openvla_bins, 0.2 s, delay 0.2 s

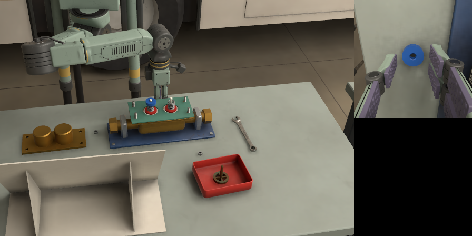R -60 -59 1751, -3 76 65, 20 64 -74, 43. Base. Camera 1130, 3 -76 -65

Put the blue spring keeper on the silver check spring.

128 133 132 128 128 128 91 128 128 128
